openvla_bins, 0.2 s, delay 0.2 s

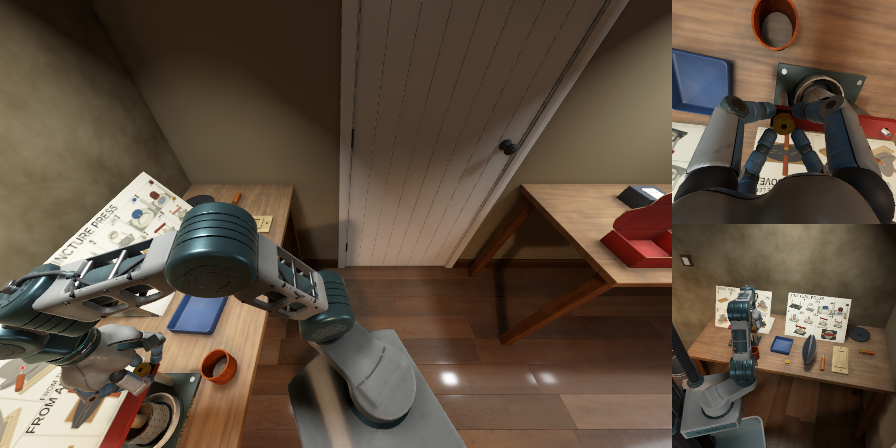R -424 316 485, 0 71 71, -60 57 -56, 36, tips 0 -27 158, 28 0 157, 0 28 157, -27 0 158. Base. Camera 715, 0 -70 -72

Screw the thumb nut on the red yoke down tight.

128 128 128 128 71 71 57 128 128 128 128 128 128 128 128 128 128 128 128 128 128 128
